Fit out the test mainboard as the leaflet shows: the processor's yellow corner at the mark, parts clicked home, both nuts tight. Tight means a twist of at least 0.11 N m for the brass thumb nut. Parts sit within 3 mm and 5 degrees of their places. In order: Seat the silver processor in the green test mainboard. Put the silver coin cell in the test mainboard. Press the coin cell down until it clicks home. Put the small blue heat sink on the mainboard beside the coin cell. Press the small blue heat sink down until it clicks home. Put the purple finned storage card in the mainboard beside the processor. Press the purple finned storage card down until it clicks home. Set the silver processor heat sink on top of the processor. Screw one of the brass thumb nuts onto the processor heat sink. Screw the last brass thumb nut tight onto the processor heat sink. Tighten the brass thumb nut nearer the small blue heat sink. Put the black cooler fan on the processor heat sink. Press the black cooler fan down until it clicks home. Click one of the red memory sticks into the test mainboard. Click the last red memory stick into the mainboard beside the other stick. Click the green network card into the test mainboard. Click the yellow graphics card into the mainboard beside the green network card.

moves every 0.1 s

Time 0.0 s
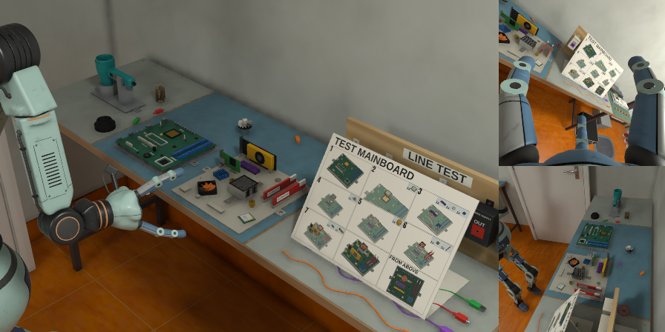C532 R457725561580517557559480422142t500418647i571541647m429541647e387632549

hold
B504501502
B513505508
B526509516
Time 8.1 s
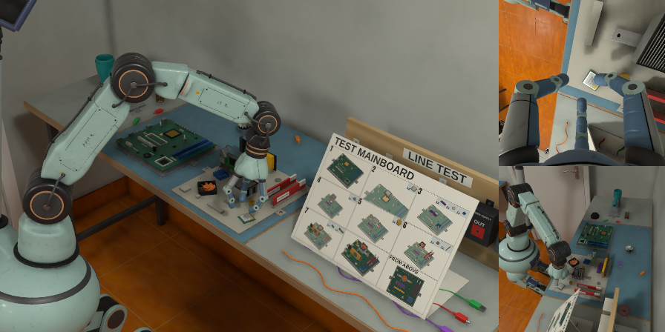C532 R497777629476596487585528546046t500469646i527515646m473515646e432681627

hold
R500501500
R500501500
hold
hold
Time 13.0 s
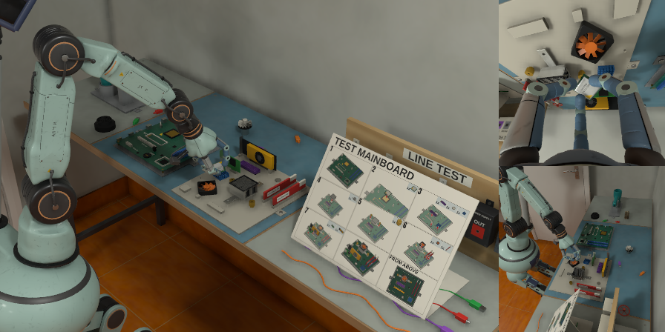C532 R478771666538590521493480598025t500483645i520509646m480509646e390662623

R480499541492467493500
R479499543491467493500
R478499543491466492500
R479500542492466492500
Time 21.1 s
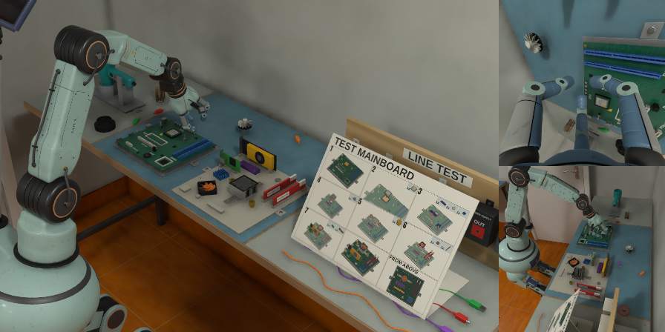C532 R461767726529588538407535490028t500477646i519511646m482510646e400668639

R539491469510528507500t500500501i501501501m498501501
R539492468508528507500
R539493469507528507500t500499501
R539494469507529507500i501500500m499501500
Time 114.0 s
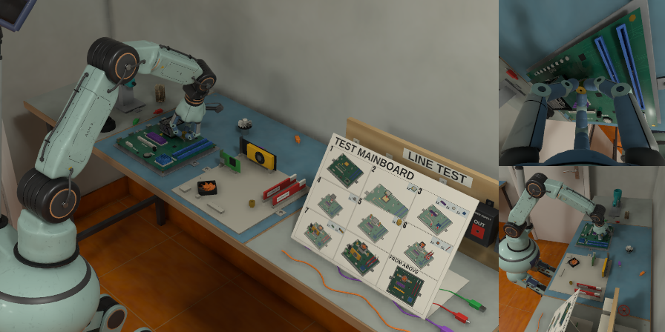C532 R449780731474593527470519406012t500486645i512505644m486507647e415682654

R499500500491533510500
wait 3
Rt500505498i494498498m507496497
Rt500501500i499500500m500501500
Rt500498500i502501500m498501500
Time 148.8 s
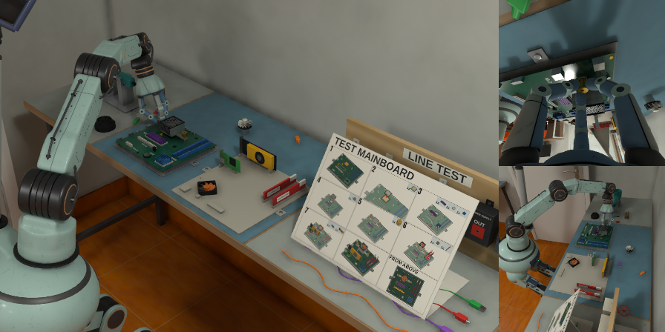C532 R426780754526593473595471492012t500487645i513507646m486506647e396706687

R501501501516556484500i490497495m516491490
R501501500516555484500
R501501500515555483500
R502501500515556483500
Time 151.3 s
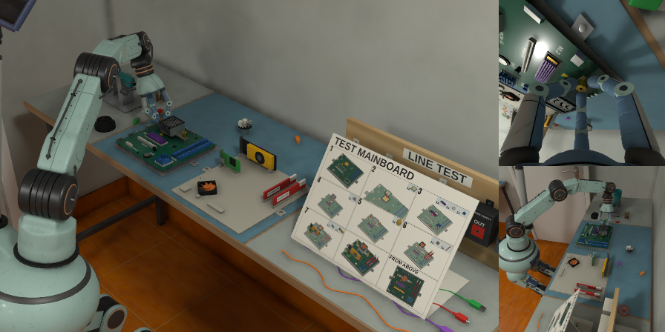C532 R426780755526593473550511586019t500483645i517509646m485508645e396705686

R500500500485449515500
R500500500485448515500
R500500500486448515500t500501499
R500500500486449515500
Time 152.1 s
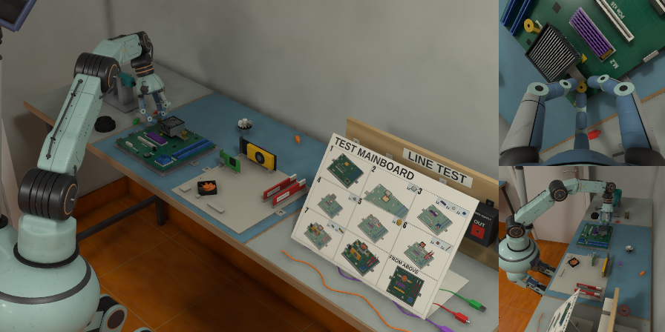C532 R426780755526593473413534535019t500484644i517509646m485508645e396706687

R500500500486448515500
R500500500486449515500t500499501
R500500500485449515500
R500500500485448515500
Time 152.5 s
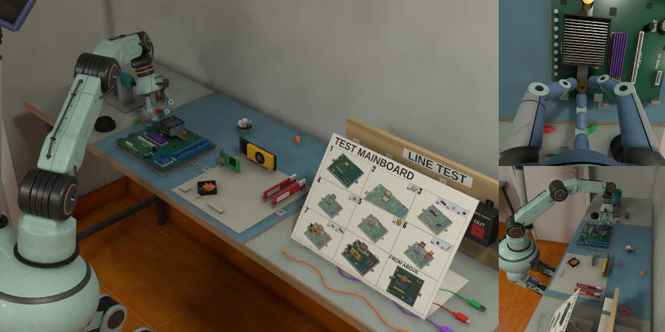C532 R426780755525593472410512458020t500483645i517509646m484508645e396706687

R500500500486449515500t500498501m499501501
R500501500486448515500i500501500
R500503500487452513500t500497501
R500502500492469509500
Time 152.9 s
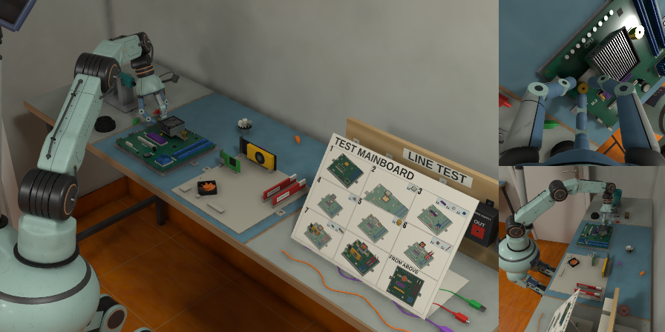C532 R426780755526593473460485410023t500481646i517510646m483509646e396706687

Rm500501500
hold
hold
R500501500t500505500i496498500m504498500
hold
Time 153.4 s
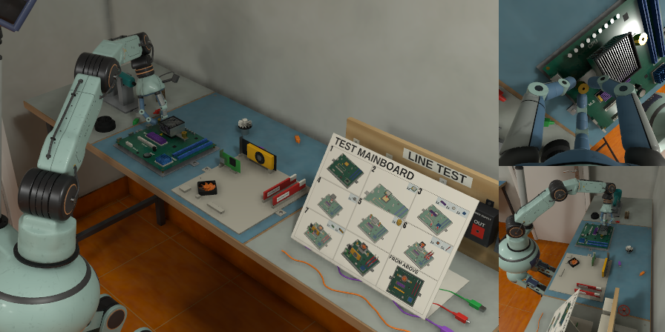C532 R426781754525593473463483408020t500482647i516509646m484509646e396706686

R501501499500502499500t500505500
R501500500501506498500t500505500i500501500m504498500
R500500500506522493500t500501500i499500500m501499500
R500500500511540488500t500504498i494496497m506496497
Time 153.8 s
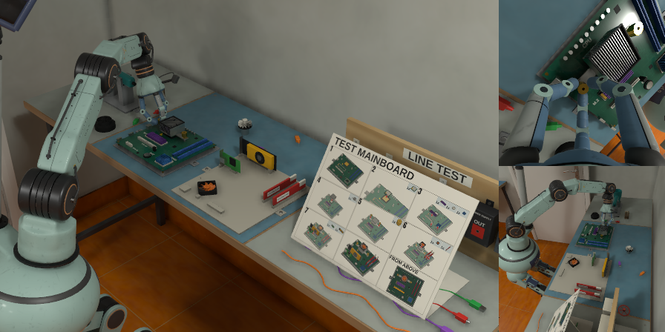C532 R426781754526593473443492418017t500485647i515509647m487510647e396706687

R500500500514548486500t500508495i487493493m510492493
R501501500514549486500t500510495i487493493m511488492
R501500500514549486500t500511494i487494493m510484491
R501499501514549486500i489495494m506481493
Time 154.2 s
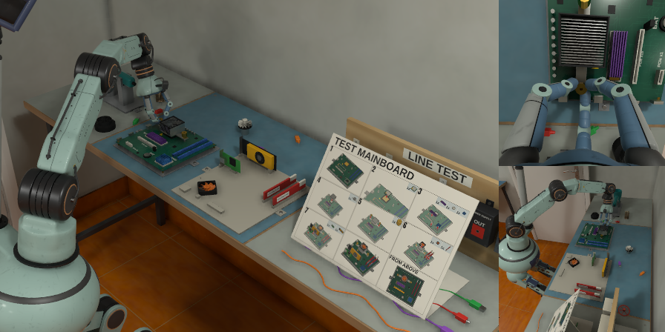C532 R426781754525593473404520479012t500485647i512507645m492511644e396705686

R501499501514550485500i490494495m507491495
R501499501514550485500i491494496
R501499501514549485500
R501499501514549485500
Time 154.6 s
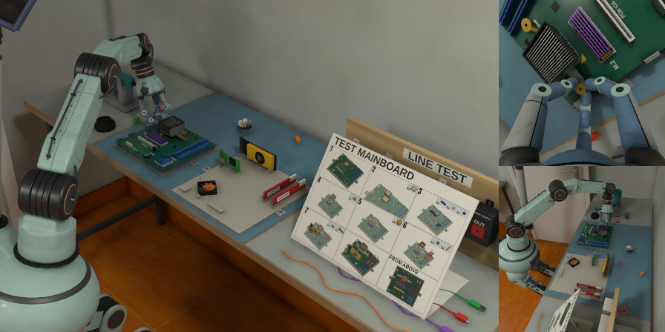C532 R426781754526593473423537552012t500484647i512506645m493512644e396706686

R501499501514548486500
R501500500514549486500
R501500500514550485500i492495496m505491496
R501500500514549485500
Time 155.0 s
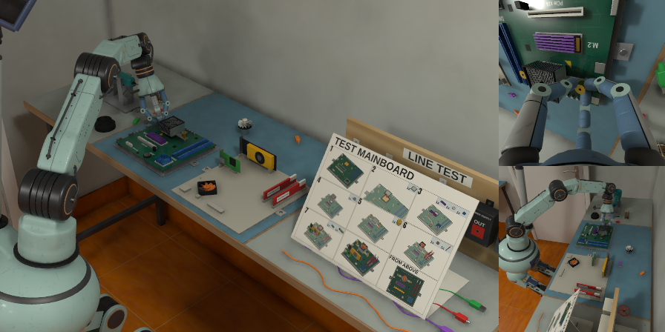C532 R426781755526593473487531594012t500484647i512506644m493511644e396706686

R501500500514549486500
R501500499513548486500t500513493i493495497
R501501499511542488500
R501501500510536489500
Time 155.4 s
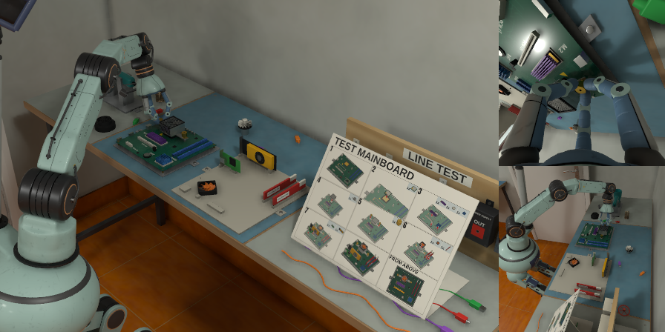C532 R426781754526593473553510584012t500485646i512505644m492512645e396706686

R501500500509533490500t500512494m508490494
R500501500509532490500
R500501500509533490500t500510495i495498498m506491495
R500501500509533491500t500509496i496499499m504491496
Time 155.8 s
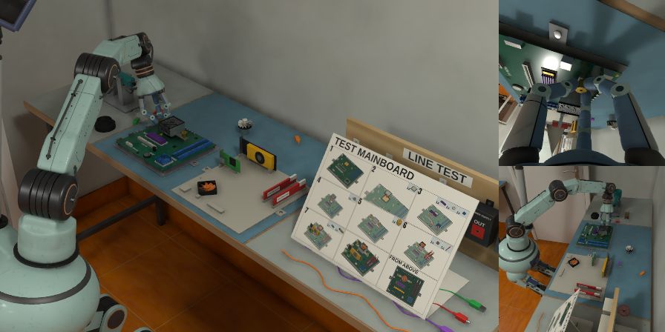C532 R426780754526593473586490549013t500486646i513505645m492513645e396706687

R500501500509532491500t500509496i494498499m506489495
R500501500509532490500t500510495i492497497m508488493
R500501500509532490500t500511495i491496496
R501501500509532490500
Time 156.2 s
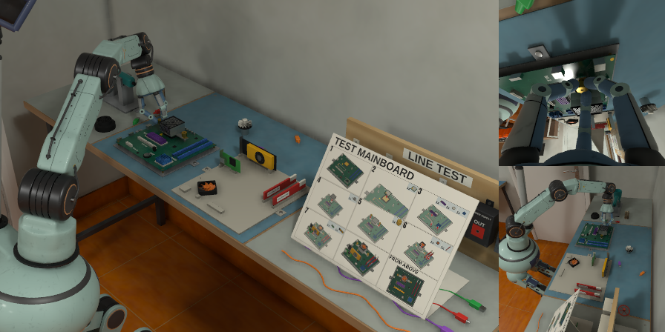C532 R426780754526593473597475508013t500486645i513505646m492513645e396706687

R501501500509532491500i490497496
R501502500509532491500
R501503500509533490500t500510496m504490497
R501503500509533490500t500510495i488498494
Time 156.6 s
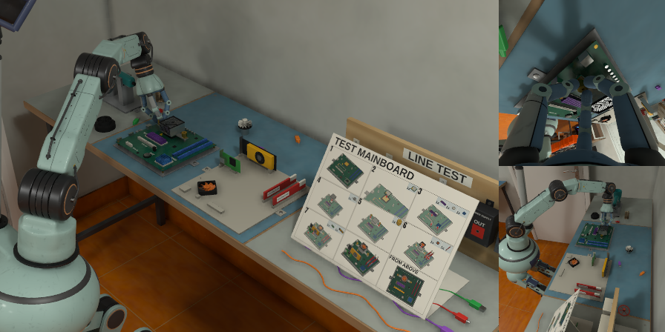C532 R426780754526593473581464454011t500487645i514503646m495513643e396706687

R501503500509532491500
R501503499509532491500i487500495m502487497
R501503499509533490500
R501502499509533490500
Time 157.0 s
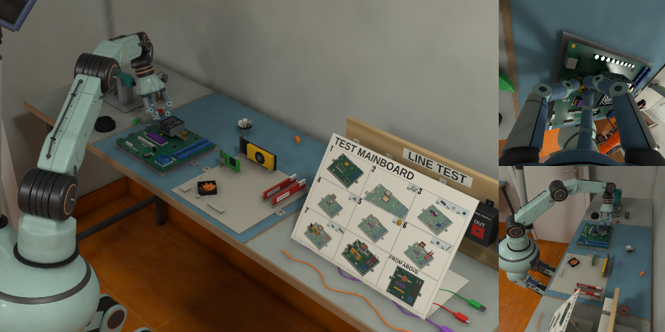C532 R426780755526593472544463418011t500487645i514503646m497514642e396706687

R501502499509533491500i486502495m499485498
R501503499509530491500
R501503499506519494500
Rm498484498
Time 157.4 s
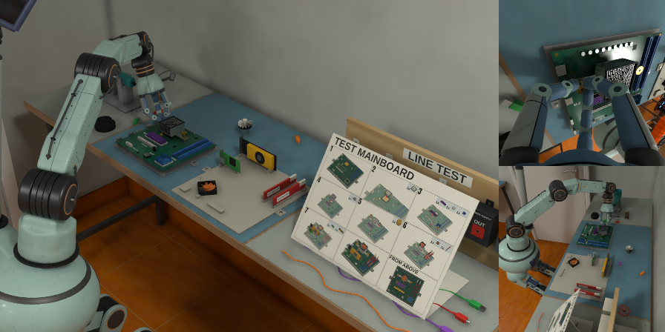C532 R427780755526593473509470405010t500487645i512503645m497513643e396706687

hold
Rt501510495i490502496m498484498
Rt500508496i493500497m501491498
Rt500503499i498500500m500496500
R498503499t500499500i502500501m499501500
R498501499t500497500i503501500m497502500
R499499499t500495500i504503500m494503501
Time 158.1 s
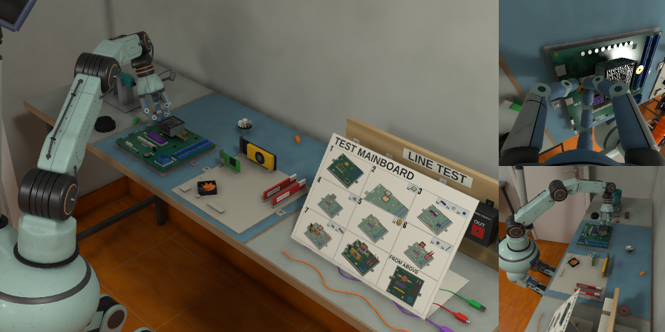C532 R427780754526593473509470405013t500485646i513504646m497514642e396706686

R499496500t500490500i509508500m486504502
R500494500t500491501i509509501m486499503
R500494500t500495501i505506501m488497503
R500496500
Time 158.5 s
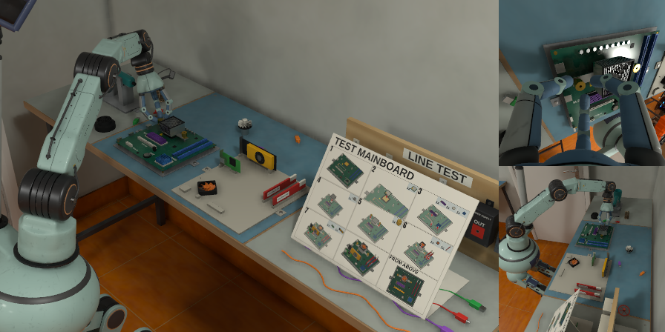C532 R427778754526593473509470405031t500475646i521512646m483514645e396705686

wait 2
Rm499500500
hold
Rt500504500i496498500m502497500
Rt500503499i497498499m503497499
R499499500499497501500t500503500i497498500m503498500
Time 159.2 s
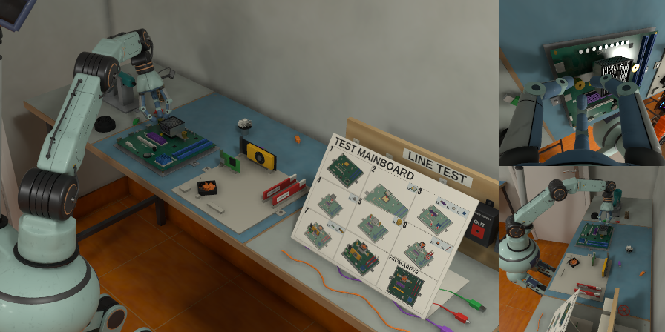C532 R427777754526593473509470405028t500478646i519511646m481511646e396705686

R499499500494480506500t500503499i496498499m504498499
R500500500489461511500t500501501i499499501m501500501
R500500500487452514500t500503499i496498499m504498499
R500500500486450514500t500499500i501500500m499500500
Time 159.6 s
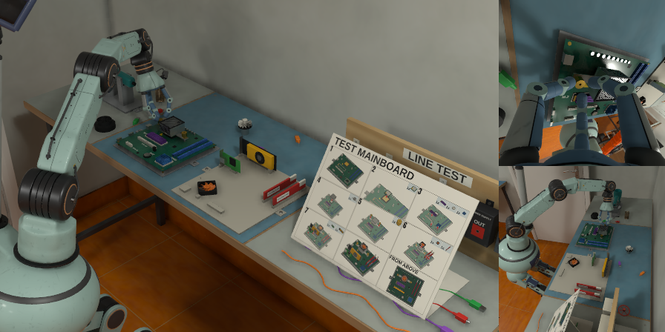C532 R426777754526593473556463426022t500480646i517510646m484510646e396705686

R500500500486450514500t500499500i501500500m499500500
R500500500486451514500i502501501m498501501
R500500500486450515500
R500500500486450515500
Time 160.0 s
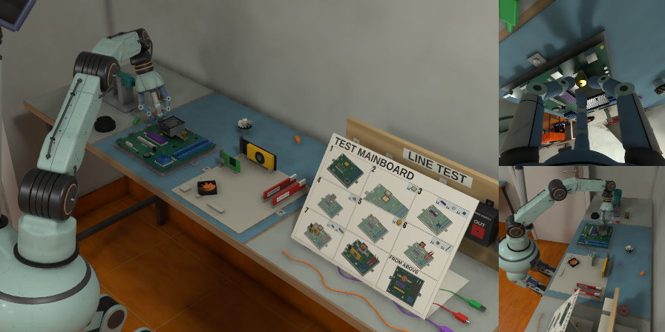C532 R426777754526593473595471492024t500480646i518510646m483510646e396705686

R500500500486451514500
R500501500486451514500
R500503500486451514500
R500505500486451514500
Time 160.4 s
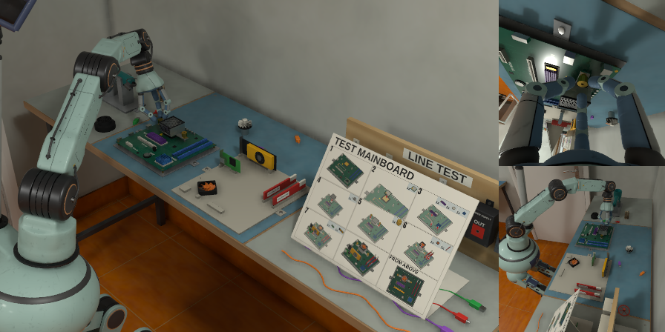C532 R426778754526593473578497563025t500480646i518510647m483510647e396705686

R500505500487451515500
R501505500488450516500
R501504500491450516500
R501504499494453516500
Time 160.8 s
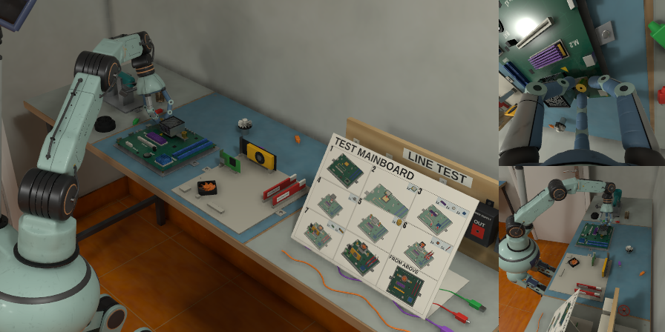C532 R426780755524594476512522597025t500480646i518510647m483510647e397703685

R501502499497471511500
R501500500499489504500
hold
R499500500
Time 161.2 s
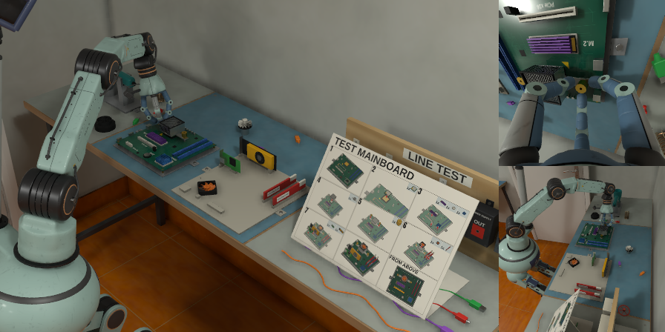C532 R427780754520596479484524596025t500480646i518510647m483510647e398701683

Rt500504500i495498500m504498500
R500501500
R501501499t500504500i495497500m504497500
Rt500499500i495497500m504497500
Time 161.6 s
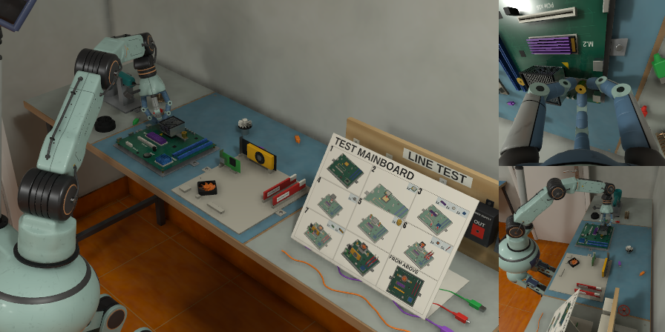C532 R427780754520596479485524596018t500482646i514509647m485509647e398701683

Rt500499500i499499500m504497500
Rt500501500i498498499m502499499
R500501500500501500500t500508497i489493494m510495494
R500501500501506499500t500515493i481489488m517490488
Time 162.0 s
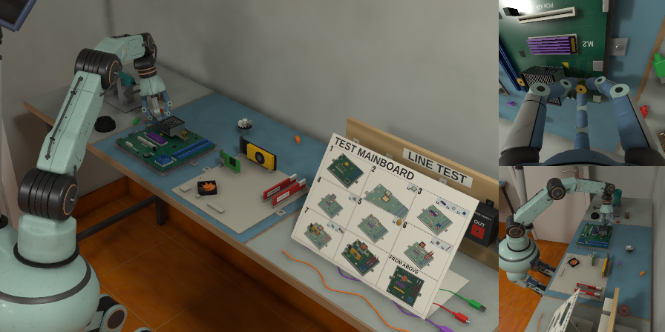C532 R427781754520596479486524596014t500484646i513507647m488507646e398701683

R500500500502511498500t500513494i483490489m516491490
R500500499503513497500i484491490
R500499499503514497500
R500499500503514497500t500512494i483492490m515489490
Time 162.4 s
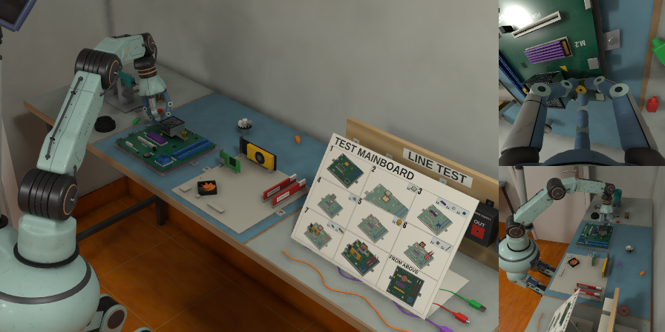C532 R427781754520596479506520598012t500485646i513506646m489508646e398701683

R500500500503514497500t500513493i480491488m517487488
R500500500503514497500t500512494i481494490m514487490
R500499500502514497500
R500499500502514497500t500514493i479494488m515485488
